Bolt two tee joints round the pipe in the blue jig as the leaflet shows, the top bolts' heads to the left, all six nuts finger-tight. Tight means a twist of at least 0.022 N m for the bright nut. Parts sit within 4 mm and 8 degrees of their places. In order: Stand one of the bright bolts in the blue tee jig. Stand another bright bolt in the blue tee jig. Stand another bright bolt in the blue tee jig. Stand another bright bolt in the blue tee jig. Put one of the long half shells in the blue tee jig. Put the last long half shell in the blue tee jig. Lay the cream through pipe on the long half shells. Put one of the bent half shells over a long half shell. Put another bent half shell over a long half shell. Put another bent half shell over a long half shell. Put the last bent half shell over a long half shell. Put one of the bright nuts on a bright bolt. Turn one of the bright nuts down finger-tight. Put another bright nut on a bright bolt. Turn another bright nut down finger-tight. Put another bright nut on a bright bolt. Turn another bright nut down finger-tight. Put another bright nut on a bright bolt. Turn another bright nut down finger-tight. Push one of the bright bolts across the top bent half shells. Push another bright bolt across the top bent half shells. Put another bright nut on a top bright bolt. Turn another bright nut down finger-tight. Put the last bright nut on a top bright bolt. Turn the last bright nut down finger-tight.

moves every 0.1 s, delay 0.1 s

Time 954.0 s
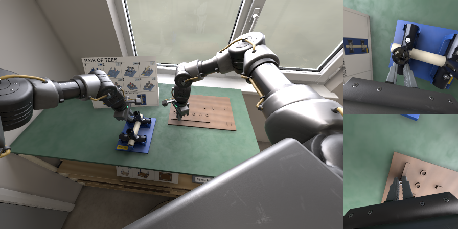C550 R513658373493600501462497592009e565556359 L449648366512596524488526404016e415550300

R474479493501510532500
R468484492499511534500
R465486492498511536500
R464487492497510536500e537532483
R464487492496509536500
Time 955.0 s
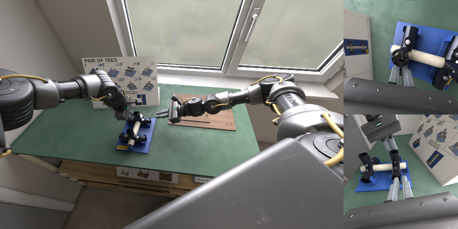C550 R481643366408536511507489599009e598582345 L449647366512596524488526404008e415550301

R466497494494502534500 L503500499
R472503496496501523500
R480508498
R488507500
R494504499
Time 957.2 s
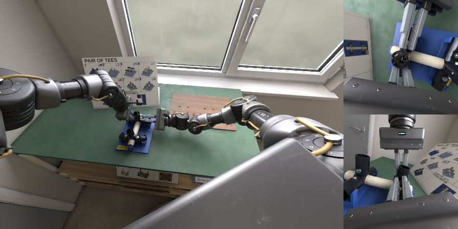C550 R462645363401500512510452587009e578605341 L450648366511596524488526404008e416550301

R499499502465500504500
R499499502454500505500
R500499502451500506500
R500500502450500506500
R500500502454500505500
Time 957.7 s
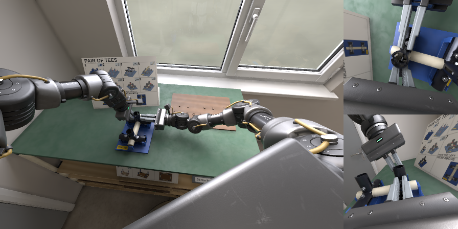C550 R461645364401500512512509599009e580608338 L450648366511596524488526404008e416550301

R501500501470500503500
hold
R501500500
hold
hold
hold
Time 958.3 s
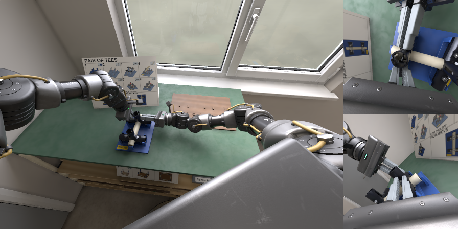C550 R462645365401500512510550586009e581610336 L450648366511596524488526404008e416550301

R502500500
hold
R503500500
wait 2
R503500499508501499506
R502500498518501498500
R502500497536500496500
R502500497552499494500
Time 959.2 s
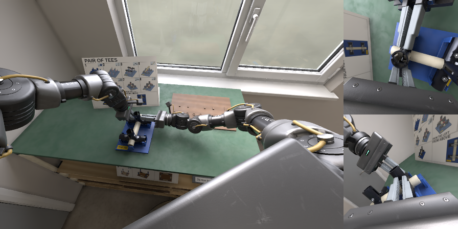C550 R462645364401500513512536593015e581610336 L450648366511596524488526404008e416550301

R501499497562500493500e494487512
R500500497559500493494
hold
R500499500501500500500
R500499501469500504500
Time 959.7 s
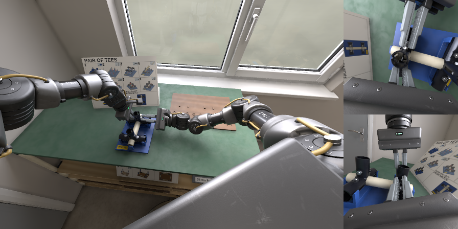C550 R462644363401500512511457590009e579605341 L450647366511596524488526404008e416550301

R500500502448500506500
R501500502438500507500
R501500502442500507505
hold
R500500500499500500500
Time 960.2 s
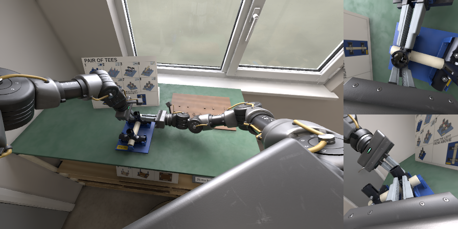C550 R462644364401500512511541590015e582609337 L450647366511596524488526404008e416550301

R500499499531500496500
R500499498552500494500
R500500497562500493500
R499500497558500493494e492489509
R500500498533500496500
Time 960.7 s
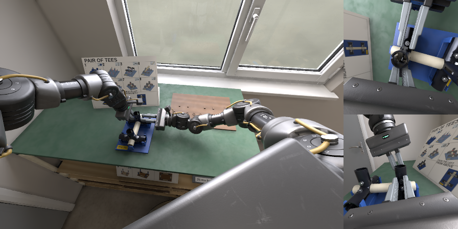C550 R462644364401500512512485598015e581607339 L450647366511596524488526404008e416550301

R500500499501500500500
R500500501469500504500
R501499502448500506500
R501500503438500507500
R501500502441500507505
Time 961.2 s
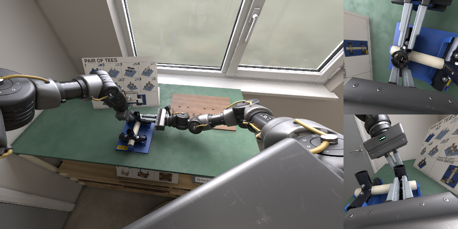C550 R462645364401500512512504599009e580607339 L450648366511596524488526404008e416550301

R501500501467500504500
R500500500499500500500
R500499499532500497500
R500499497552500494500e494490510
R500500497561500493500
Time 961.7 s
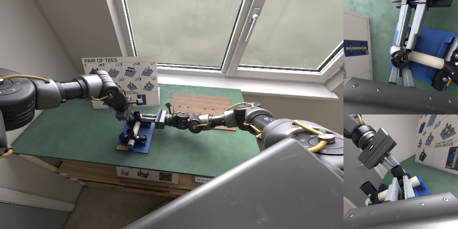C550 R462645364401500512512517598014e581609337 L450648366511596524488526404008e416550301

R500499498558500493495
hold
R500499499501500500500
R500500501468500504497
R500500502448500507500
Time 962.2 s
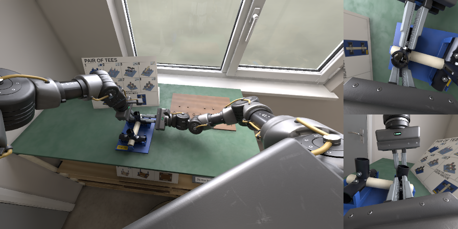C550 R462645363401500512511460591010e580605340 L450648366511596524488526404008e416550301

R501500503438500508500
R501500502442500507506
hold
R500500500499500500500
R500499499532500496500e496492508
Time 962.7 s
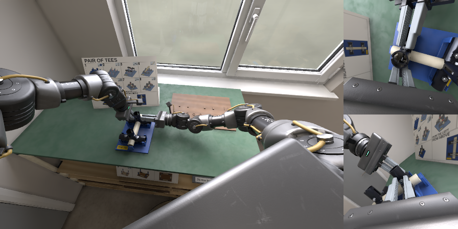C550 R462645364401499512510543590015e582610336 L450648366511596524488526404008e416550301

R500499498552500494500
R500500497562500493500
R500501497559500493494
R500500498
R500499499501500500500
